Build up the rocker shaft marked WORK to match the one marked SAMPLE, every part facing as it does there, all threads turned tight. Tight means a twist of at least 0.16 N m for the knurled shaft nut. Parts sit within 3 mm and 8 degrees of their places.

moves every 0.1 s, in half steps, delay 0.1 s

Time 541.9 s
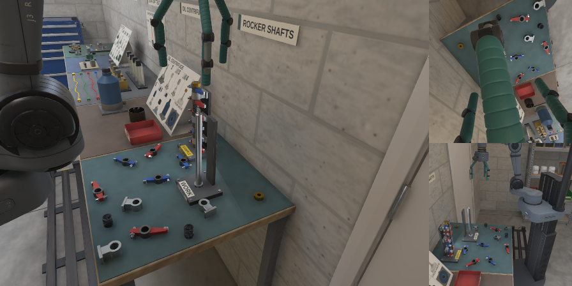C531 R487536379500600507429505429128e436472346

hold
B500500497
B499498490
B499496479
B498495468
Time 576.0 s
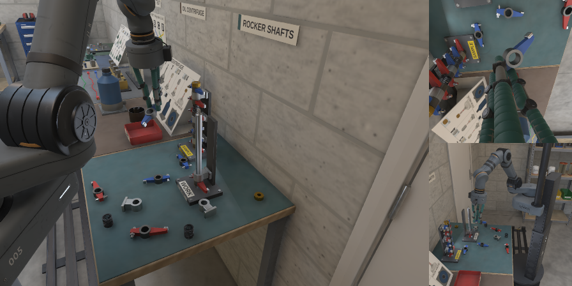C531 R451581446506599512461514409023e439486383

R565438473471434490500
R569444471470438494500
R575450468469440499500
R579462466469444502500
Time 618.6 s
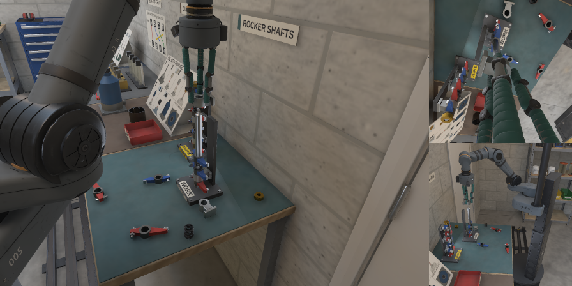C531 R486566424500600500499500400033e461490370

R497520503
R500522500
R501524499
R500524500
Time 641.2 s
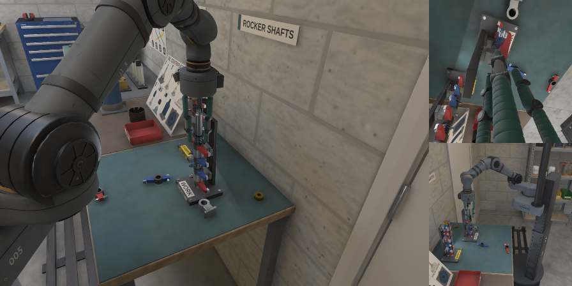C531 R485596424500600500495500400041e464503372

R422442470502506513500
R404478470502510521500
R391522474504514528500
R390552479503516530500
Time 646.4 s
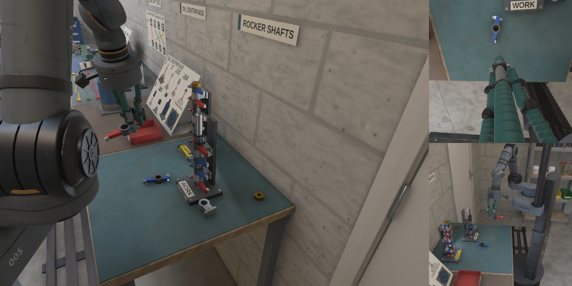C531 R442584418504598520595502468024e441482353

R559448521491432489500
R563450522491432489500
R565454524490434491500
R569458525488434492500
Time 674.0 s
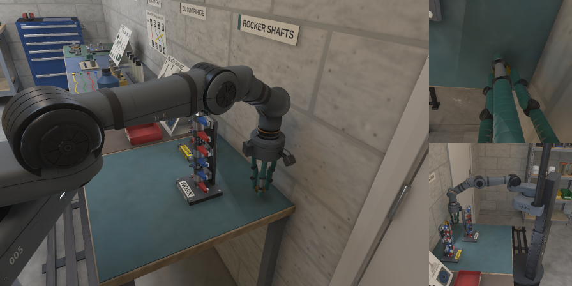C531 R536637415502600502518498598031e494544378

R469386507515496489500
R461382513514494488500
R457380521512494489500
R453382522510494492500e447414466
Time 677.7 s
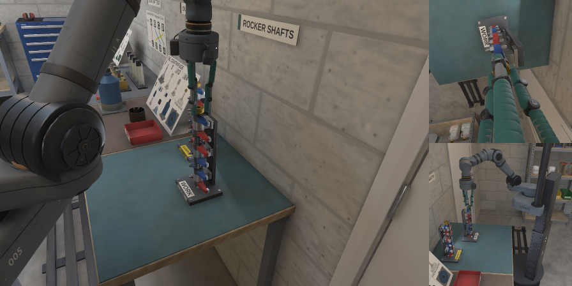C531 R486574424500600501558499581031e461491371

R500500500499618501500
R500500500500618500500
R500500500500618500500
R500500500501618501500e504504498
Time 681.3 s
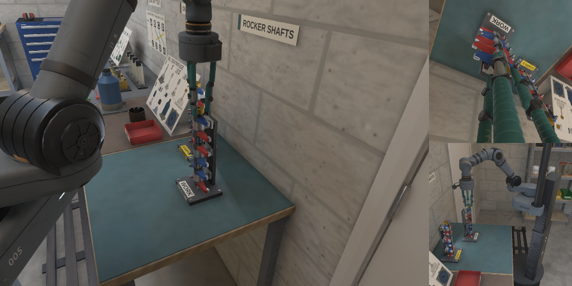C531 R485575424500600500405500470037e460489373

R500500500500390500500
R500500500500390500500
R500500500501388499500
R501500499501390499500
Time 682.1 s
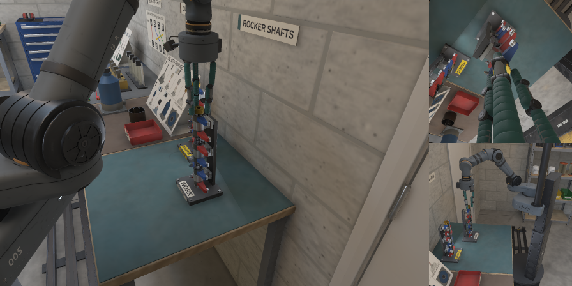C531 R486575425500600500539500408037e461490372

R500500500500388500500
R500502500500388500500
R500500500500390500500
R500500500500392500500
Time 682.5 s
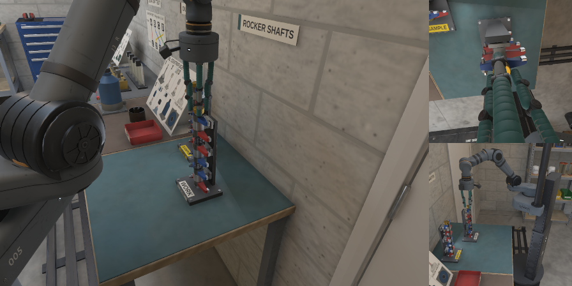C531 R486575425500600500595500468037e461490372

R500500500500390500500
R500500500500390500500
R500500500501390499500
R500500500501390499500
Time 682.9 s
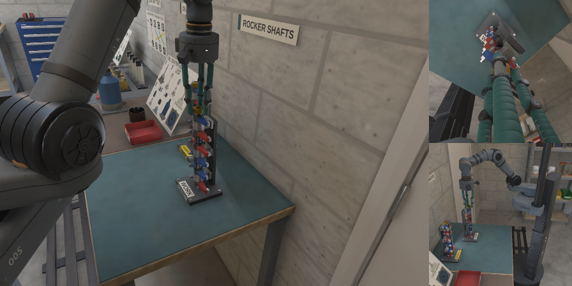C531 R485575425499600500588500548037e461491372

R500500500500398500500
R500500500499436499500
R500500500499478499500
R500500500500496500500
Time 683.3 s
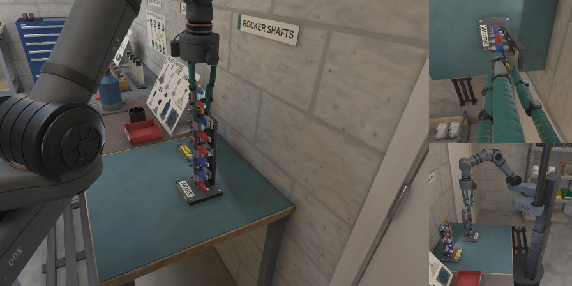C531 R486575424500600500537500593037e461491372

hold
hold
R500500500500502500489
hold
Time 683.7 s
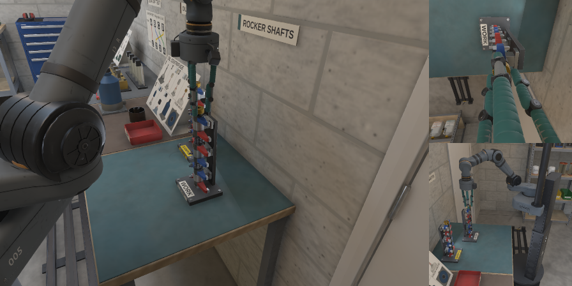C531 R486575424500600500535500594037e461491372

hold
hold
R500500500500506500500
R500500500500546500494
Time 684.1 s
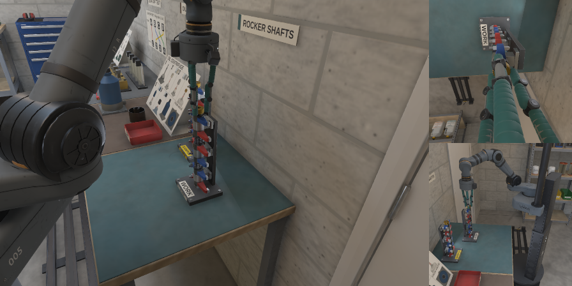C531 R486575424500600500536500593031e461491372

R500500500500588500500
R500500500500606500500
R500500500500610500500
R500500500499610501500e503506500
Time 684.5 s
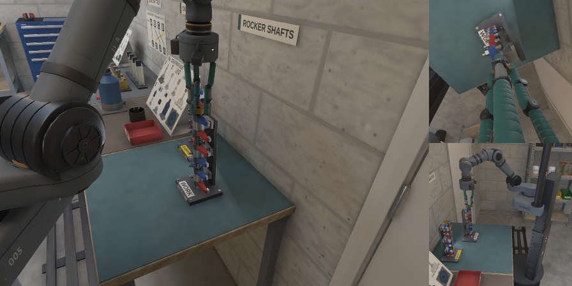C531 R486575424500600500579500561030e461490372

R500500500499612501500
R500500500501610501500
R500500500500610500500
R500500500500610500500
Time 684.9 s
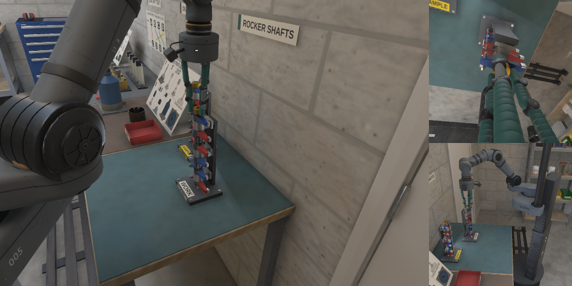C531 R486575424500600500598500483030e461491372

R500500500500612500500
R500500500500610500500
R500500500500610500500
R500500500500610500500
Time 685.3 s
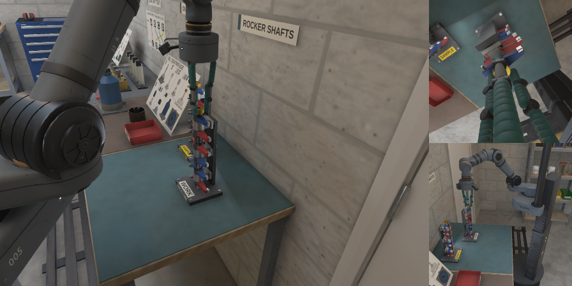C531 R486575424500600500554500416030e461490372

R500500500500610500500
R500500500501610501500
R500500500501610501500
R500500500499610501500
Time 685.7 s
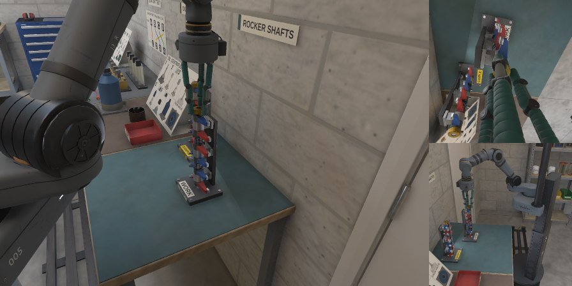C531 R486575424500600500474500403030e460490372

R500500500499612501500
R500500500500612500500e501502499
R500500500500608500500
R500500500500608500500
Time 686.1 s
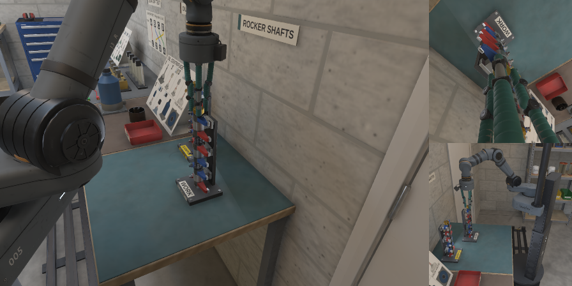C531 R486575424500600500411500455030e460489372

R500500500500612500500
R500500500499612501500
R500500500499602501500
R500500500500562500500
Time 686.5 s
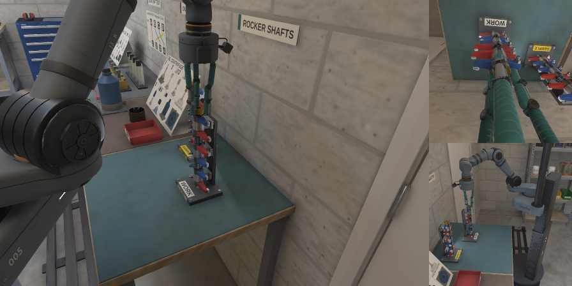C531 R486575424500600500407500536030e460489373

R500500500500522500500
hold
hold
R500500500500500500510
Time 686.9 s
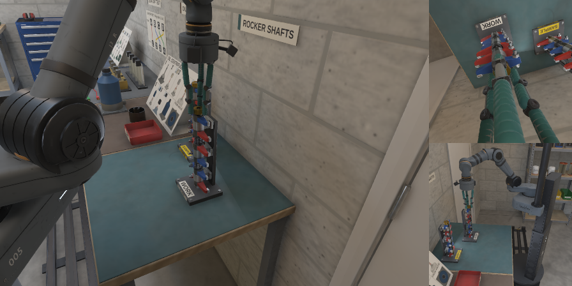C531 R486575424500600500420500560030e460489373

R500500500500500500507
hold
hold
R500500500500474500500
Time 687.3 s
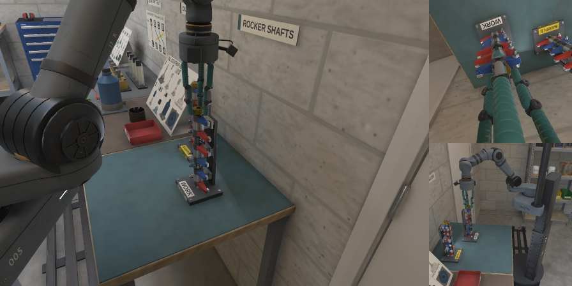C531 R486575424500600500420500560038e460489373

R500500500500426500500
R500500500500394500500
R500500500500384500500
R500500500500382500500
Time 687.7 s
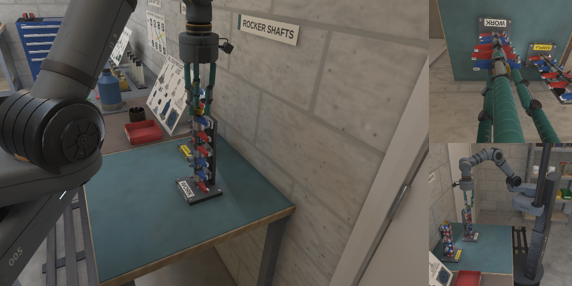C531 R486575424500600500402500518038e460489373

R500500500501384499500
R500500500501382499500
R500498500500380500500
R500498500500384500500
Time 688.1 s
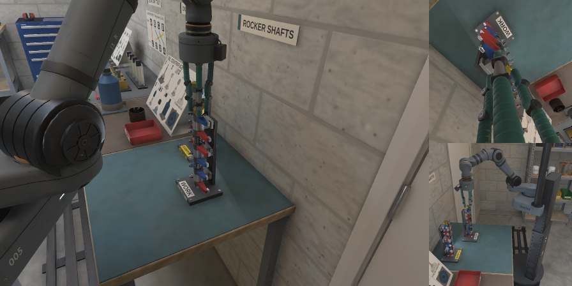C531 R486575424500600500425500434038e460489372

R501500501500382500500
R500500500500382500500
R500500500500382500500
R500500500500384500500
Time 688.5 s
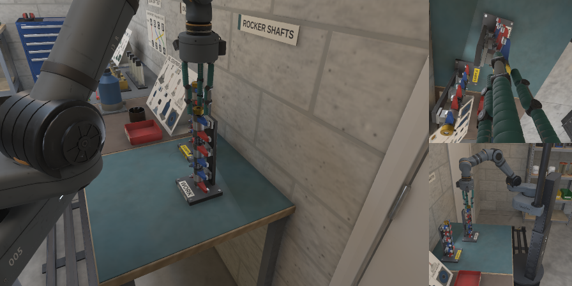C531 R486575425500600500504500400038e461490372

R500500500500382500500
R500502500500382500500
R501502499500384500500
R500500500500382500500
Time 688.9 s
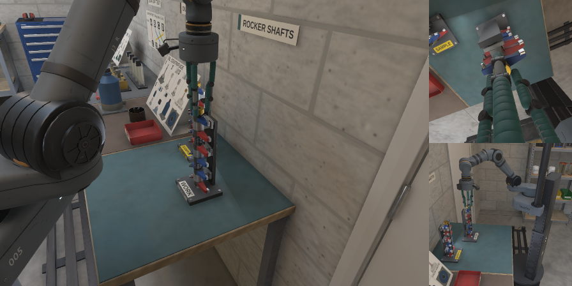C531 R486575425500600500580500440038e461490372

R500500500500380500500
R500500500500382500500
R500500500500384500500
R500500500501382499500
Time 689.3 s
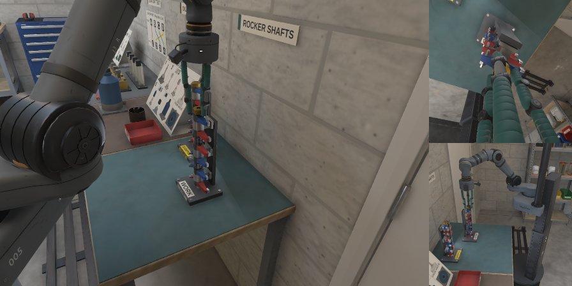C531 R486575425500600500597500524038e461491372

R500500500501382499500
R500498500500410500500
R500500500500456500500
hold
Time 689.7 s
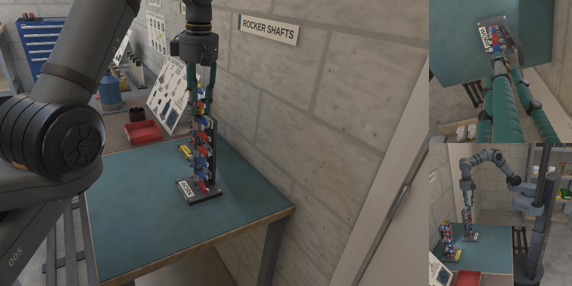C531 R486575424500600500550500587038e461491372

hold
hold
R500500500500500500488
hold
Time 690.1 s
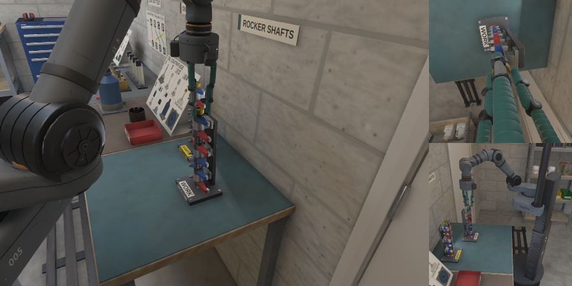C531 R486575424500600500545500589037e461491371

hold
hold
hold
R500500500500500500494
R500500500500528500500
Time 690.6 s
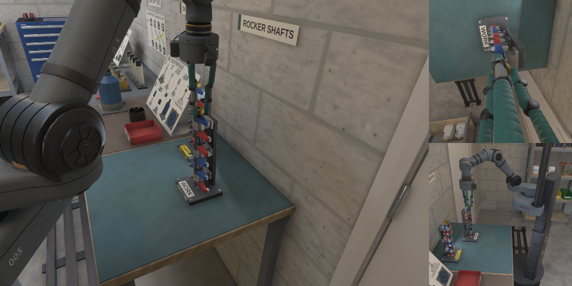C531 R486575424500600500545500589031e461491371

R500500500499574501500
R500500500499606501500
R500500500500616500500
R500500500500618500500e503504497
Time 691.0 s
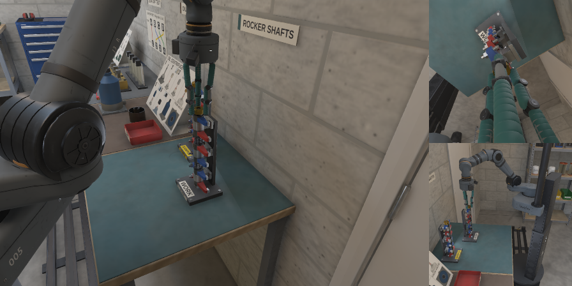C531 R486575424500600500587500550030e461491372

R500500500499618501500
R500500500500618500500
R500500500500616500500
R500500500500618500500
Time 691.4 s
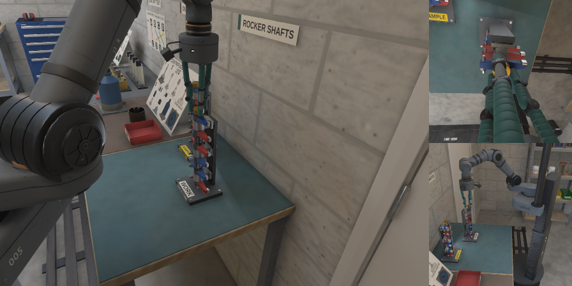C531 R486575424500600500593500464030e461491372

R500500500501618501500
R500500500501616501500
R500500500500616500500
R500500500499618501500
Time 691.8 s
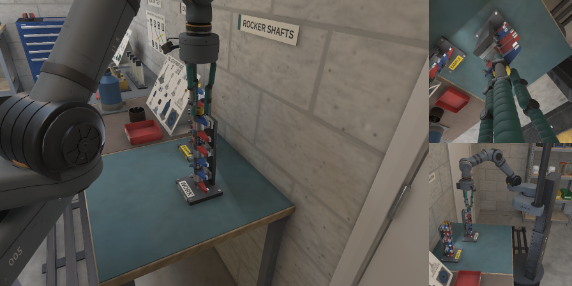C531 R486575424500600500532500405030e461490372

R500500500499618501500
R500500500500618500500
R500500500500618500500
R500500500500618500500
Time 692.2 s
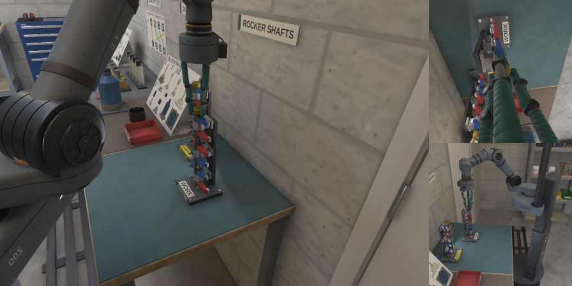C531 R486575424500600500446500416030e461490372

R500500500500618500500
R500500500499620501500
R500500500499618501500
R500498500500616500500
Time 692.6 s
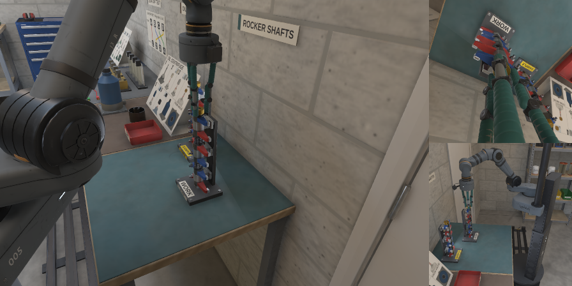C531 R486575424500600500401500489030e460489373

R500498500500616500500e501500499
R500498500500592500500
R500498500500546500500
hold
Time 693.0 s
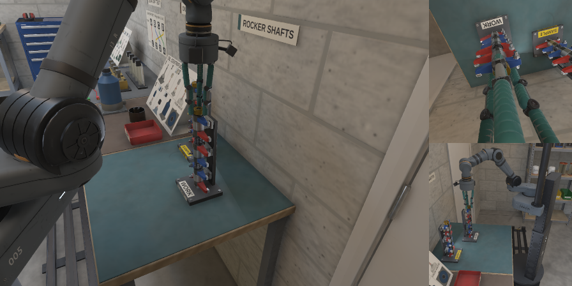C531 R486575424500600500418500558030e460489373

hold
R500498500500500500510
R500498500500500500507
R500500500
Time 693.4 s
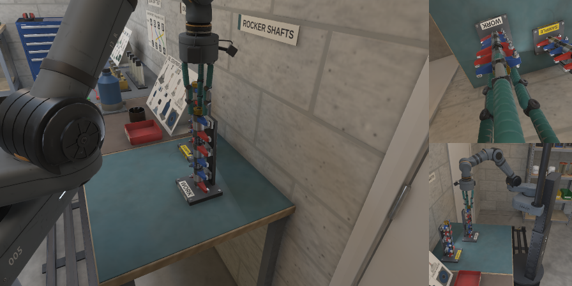C531 R486575425500600500419500559035e460489373

hold
R500502500500492500500
R500500500500452500500
R500500500500410500500
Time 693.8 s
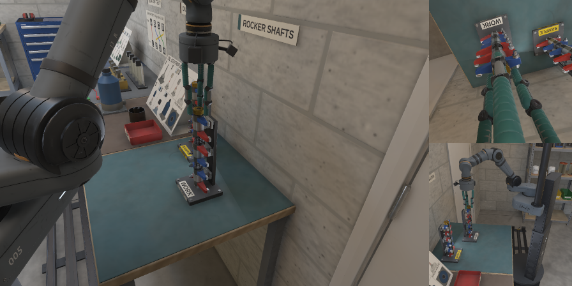C531 R486575425500600500416500554037e460489373

R500500500500392500500
R500500500500388500500
R500500500500386500500
R500500500500388500500
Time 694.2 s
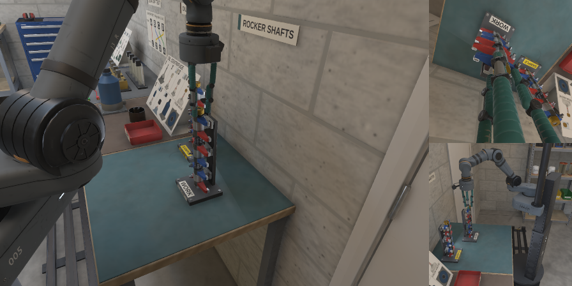C531 R486575425500600500403500476037e460489373

R500500500500388500500
R500500500501388499500
R500500500503386500500
R500500500500388500500
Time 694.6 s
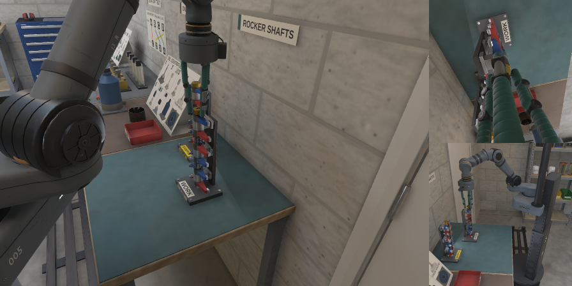C531 R486575425500600500455500411037e460490372

R500500500500388500500
R500500500500388500500
R501500499500386500500
R500500500500388500500
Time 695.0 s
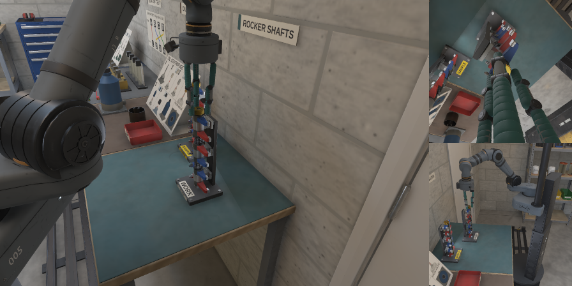C531 R486575425500600500536500407037e461490372

R500500500500388500500
R500500500500388500500
R500500500500386500500
R500500500500388500500
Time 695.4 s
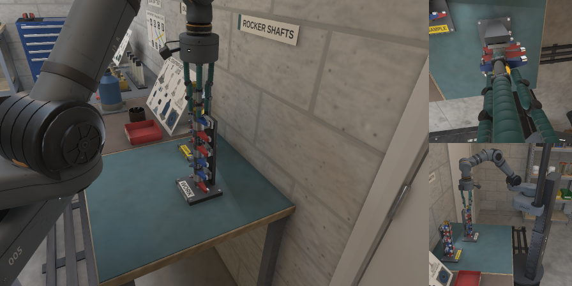C531 R486575425500600500594500466037e461491372

R500500500501388499500
R500500500501388499500
R500500500500386500500
R500500500500396500500
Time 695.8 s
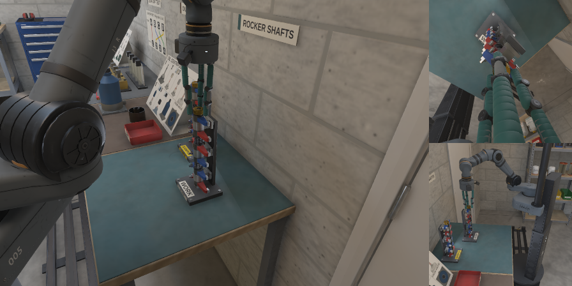C531 R486575424500600500587500549037e461491372

R500500500500436500500
R500500500500476500500
hold
hold
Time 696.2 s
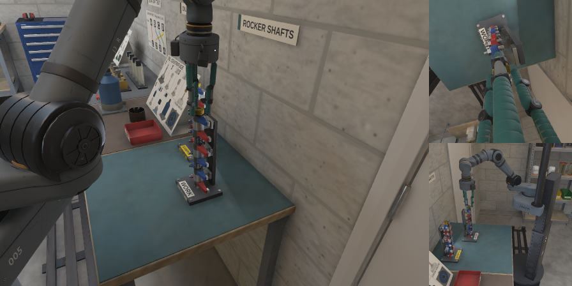C531 R486575425500600500562500579037e462491372

R500500500500500500488
hold
hold
hold
R500500500500508500500
